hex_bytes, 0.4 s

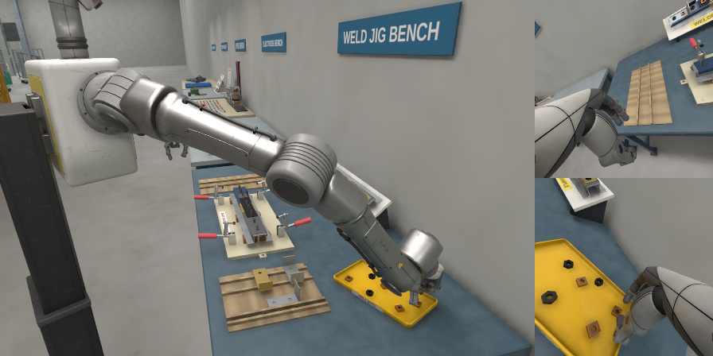R 375 620 716, 0 100 0, 68 0 73, 13, tips 16 30 122, 18 72 124, 7 47 80, -11 44 71. L -438 462 1532, 0 100 0, -72 0 -70, 50, tips 13 -18 134, 26 -83 136, 7 -84 136, -11 -44 71. Base. Camera 649, -1 36 93, 100 3 0

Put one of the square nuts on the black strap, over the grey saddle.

80284A8B4800800800DF280080080080080080080080080080080080080080080080080080085B800800800800800800800800800800800800800800800
